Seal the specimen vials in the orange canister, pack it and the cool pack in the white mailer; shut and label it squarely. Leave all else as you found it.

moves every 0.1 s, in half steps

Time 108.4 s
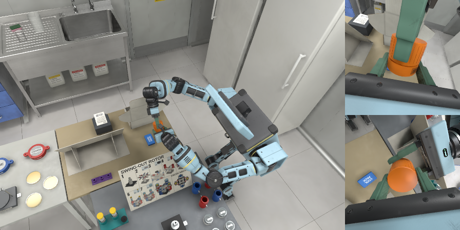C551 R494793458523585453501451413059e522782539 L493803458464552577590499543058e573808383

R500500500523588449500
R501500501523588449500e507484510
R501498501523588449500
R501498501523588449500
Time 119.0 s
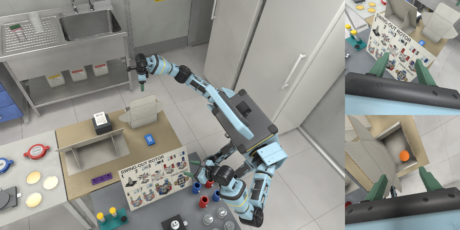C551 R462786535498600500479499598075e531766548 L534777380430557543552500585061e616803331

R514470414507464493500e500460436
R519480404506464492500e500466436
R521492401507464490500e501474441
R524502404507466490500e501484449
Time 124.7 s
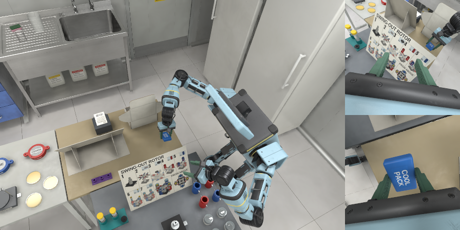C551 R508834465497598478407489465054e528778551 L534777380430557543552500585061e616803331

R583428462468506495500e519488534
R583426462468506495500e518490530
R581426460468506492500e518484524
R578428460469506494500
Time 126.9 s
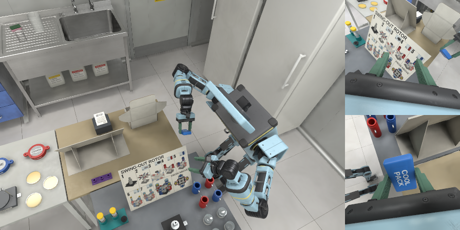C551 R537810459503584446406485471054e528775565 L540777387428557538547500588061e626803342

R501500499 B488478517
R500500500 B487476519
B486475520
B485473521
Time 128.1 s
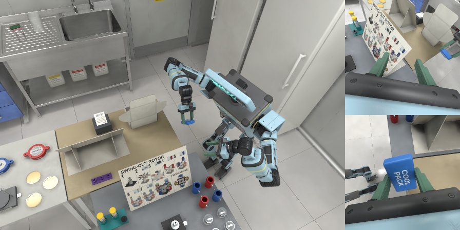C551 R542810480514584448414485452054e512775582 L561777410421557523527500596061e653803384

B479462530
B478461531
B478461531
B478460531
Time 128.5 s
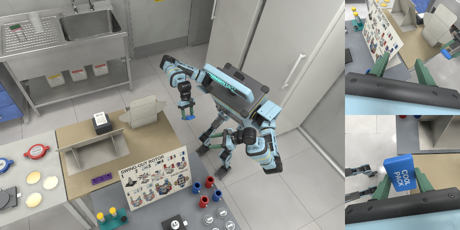C551 R543810490519584449418485445054e504775588 L568777422420557515519500598061e662803404

B478459532
B477459532
B477459532
B477458533
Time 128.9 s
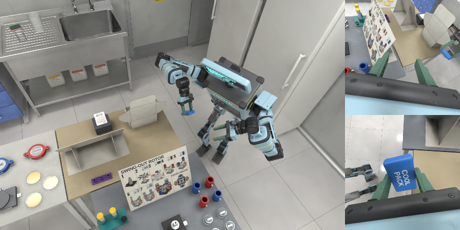C551 R543810500523584451424485437054e495775594 L574777435418557508509500600061e670803426

B477458533
B477458533
B477458533
B477458533
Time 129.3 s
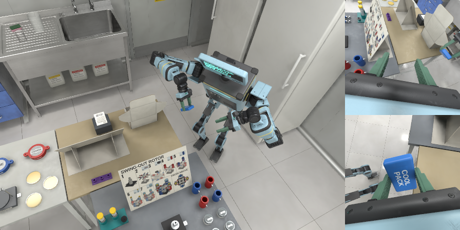C551 R542810509528584453430485431054e484775599 L579777447418557500500500600061e676803450

B477458532
B477459532
B477459532
B477460532
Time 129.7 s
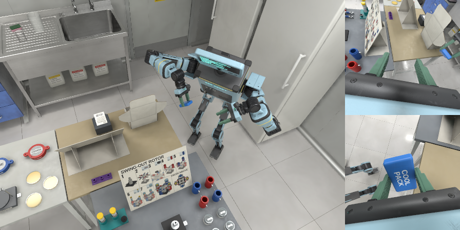C551 R540810521532584457438485423054e474775604 L583777463418557491489500599061e679803473

B478460531
B478461531
B479462530
B479463529
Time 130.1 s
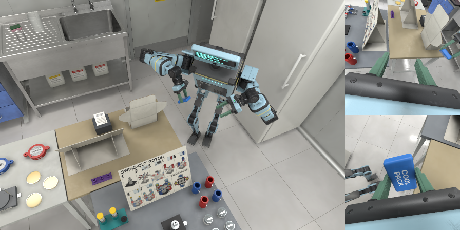C551 R538810529536584459444485418054e464775607 L586777475419557485481500598061e680803496

B480464528
B481465527
B481466527
B481467526
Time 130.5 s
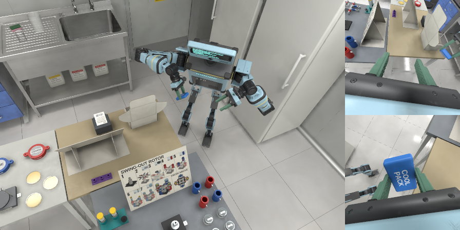C551 R534810538540584463452485414054e455775608 L587777489421557477472500596061e679803516

B482468525
B483470524
R500500500499500499500 B484472522
R501500499 B485473521
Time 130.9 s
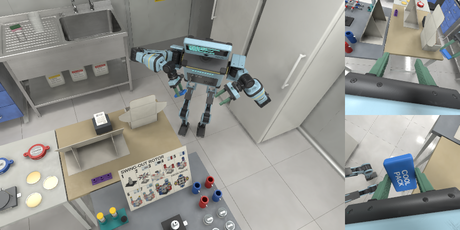C551 R531810545542584466458484410054e446775610 L587777500423557472465500594061e677803533

B486475520
B487476519
B487478517
B488480516
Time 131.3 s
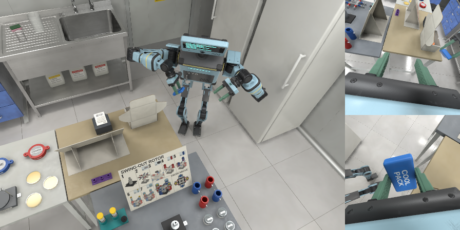C551 R528810550545584468464484408054e440775610 L586777508425557467460500592061e674803547

B489482515
B491483513
B492485511
B493487510
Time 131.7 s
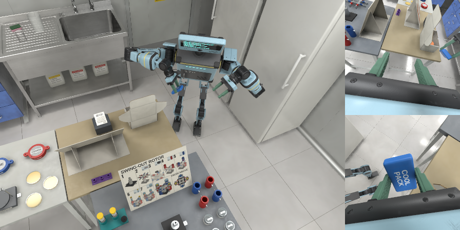C551 R526810554546584470467484407054e435775610 L586777514426557464456500590061e672803556

B493489509
B494491507
B496493506
B497495504
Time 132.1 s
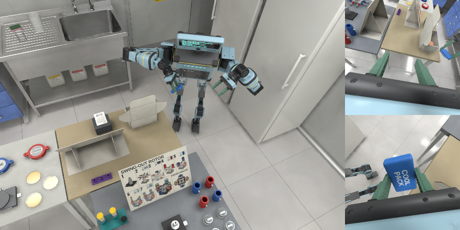C551 R524810556546584471469484406054e432775610 L585777517427557463455500589061e671803562

B498497502
hold
B500499501
B500497502
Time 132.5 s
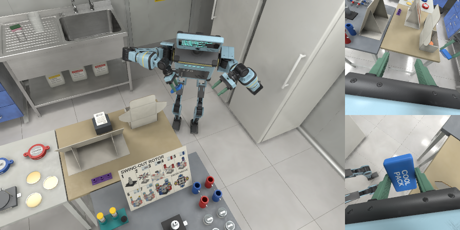C551 R524810557547584471470484406054e432775610 L585777518427557462454500589061e670803563

B499495503
B499493503
B499490504
B498488505
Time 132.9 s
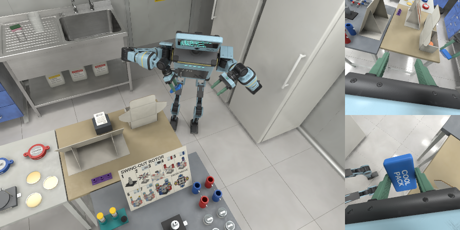C551 R522810557547584471471484406054e429775609 L584777519428557462453500588061e668803564

B498487506
B497485507
B497483508
B497481509
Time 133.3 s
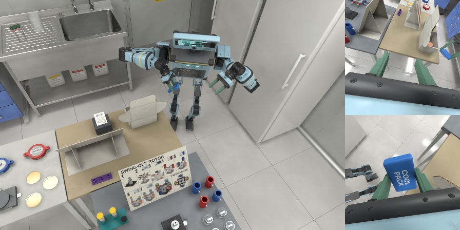C551 R518810558547584472473484405054e424775609 L581777521428557460451500587061e664803568

B497479510
B497477511
B496476511
B496474512
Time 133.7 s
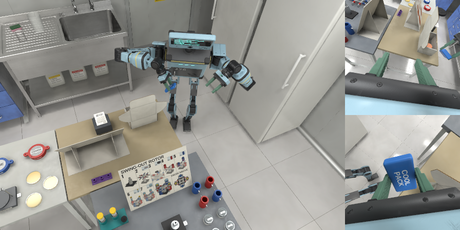C551 R512810559548584474476484404054e417775607 L575777524430557458449500586061e658803574

B496473512
B496471513
B495470514
B495468515
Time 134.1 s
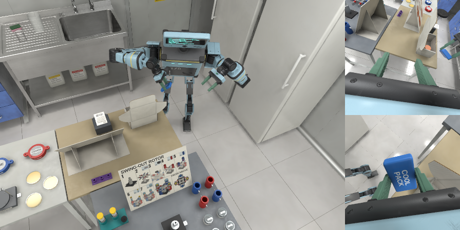C551 R504810560549584476479484403054e407775604 L569777528431557455445500584061e649803581

B495467516
B495465516
B495465516
B495464517
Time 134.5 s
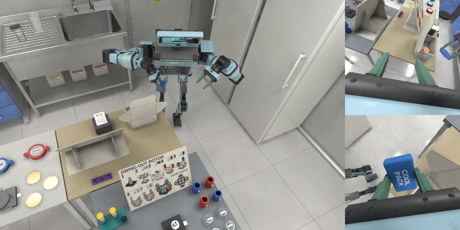C551 R496810561550584478484484403054e395775601 L562777532433557452442500581061e638803589

B495463517
B494462518
B494461518
B494460518
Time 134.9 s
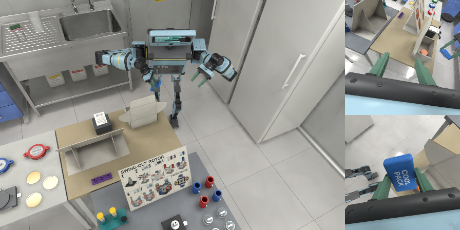C551 R485810562551584481489484402054e383775596 L553777536436557449438500578061e626803597

B494459518
B494459519
B495459519
B495459519
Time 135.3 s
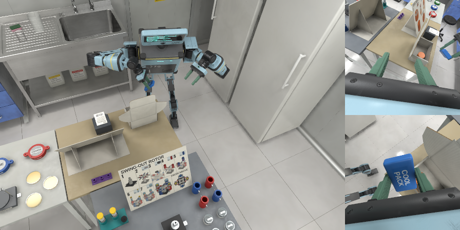C551 R472810562552584484495484401054e369775590 L541777541439557445433500574061e612803605

B494459519
B494459519
B494459519
B494459520
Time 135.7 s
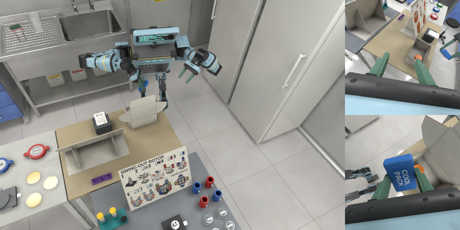C551 R461810562553584487501484401054e356775584 L531777544442557442429500570061e598803613

B494460519
B494460519
B494460518
B494460518
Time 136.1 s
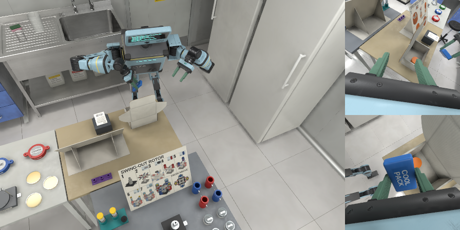C551 R451810560554584490506484401054e344775577 L522777547445557439425500566061e584803619

B494461518
B495462518
B495463517
B495464517
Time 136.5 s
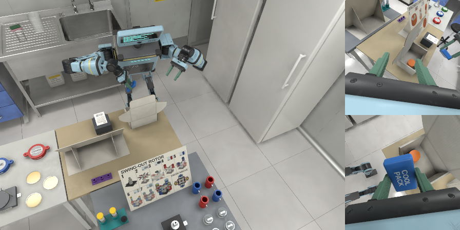C551 R439810558554584493511484402054e333775569 L510777549449557436421500562061e570803625

B495465516
B495466516
B495467515
B495469514
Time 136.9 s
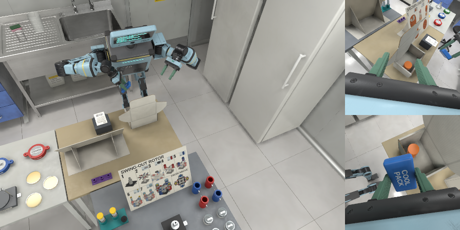C551 R431810557555584495516484402054e323775562 L502777550452557434419500558061e557803629

B495470514
B496472514
B496473513
B496475511
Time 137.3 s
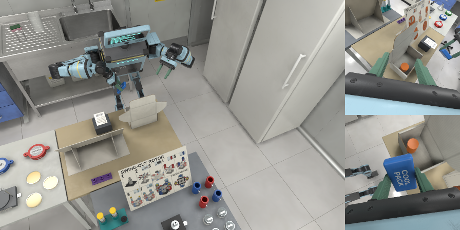C551 R422810554555584498520484403054e315775556 L494777551455557431416500555061e546803632

B496477510
B497478510
B497480510
B497482509
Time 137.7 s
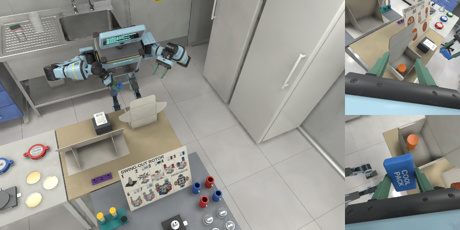C551 R416810553555584499523484404054e309775551 L488777552457557430415500552061e538803634

B497484507
B498485506
B498487506
B498489505
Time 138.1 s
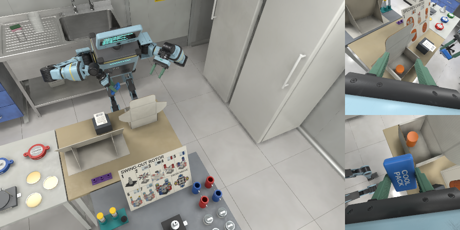C551 R412810551555584501525484404054e305775547 L484777552459557429414500550061e532803635

B499492504
B499494503
B499496502
hold
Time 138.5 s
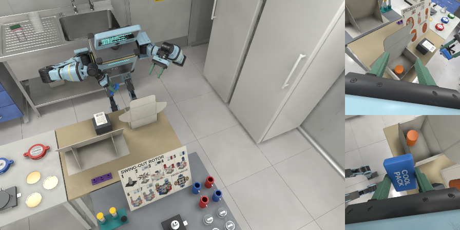C551 R410810551555584501526484405054e303775546 L482777552459557429413500549061e529803636

hold
hold
R514510492498500507500 L503516489503506497493
R529522484498498516500 L506534477506512492482
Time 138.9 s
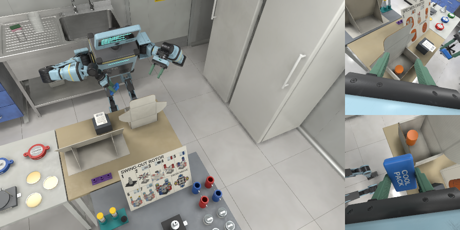C551 R411811550553585501526484405054e305774545 L482778551459558430414500551053e529803635

R544534474497496525500 L510554465510520487500
R553542468495496532500 L515566455513524482494
R556544466494496534500 L519570448514526480500
R557544464494496534500 L524572447516526482500
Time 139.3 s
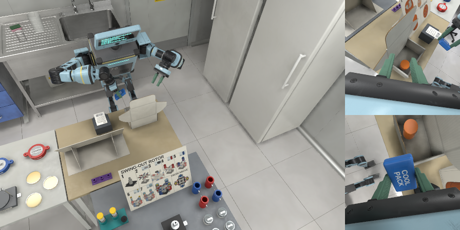C551 R421819544533594500532488406054e326771539 L485791542455569443424504565037e525805628

R557544464495496532500e619488494 L531572445516524482500
R559544466494496534500 L538572447516524482500
R557542464494496534500 L547570460516526482500
R559542463494496534500 L554570475516526482500
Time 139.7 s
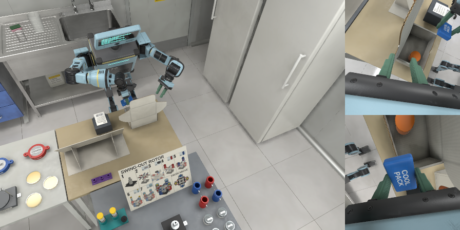C551 R434829536508600497538494408054e352770539 L493807532456581462439504579037e519803619

R559542463492496532500 L561570497514526483500
R554540467494496531500 L563568514513526485500
R546532472495498527500 L556554518510522487500
R533522479495498521500 L542540515507518490500
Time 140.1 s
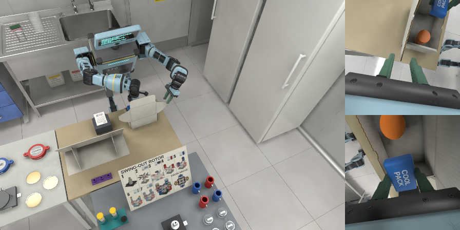C551 R445837529486599493541500409054e377776546 L506821534459588478455501589037e516802615

R517512489 L522520509
hold
R499500499 L500500500
hold
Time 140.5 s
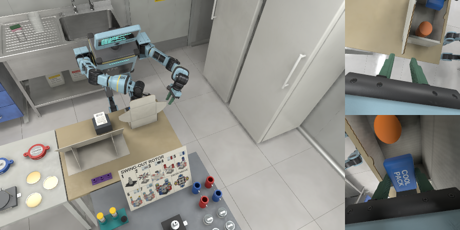C551 R447839528481598491541500409054e382778548 L509824535460590482459500591037e516802615

hold
hold
R494518497
R490540496500498500500
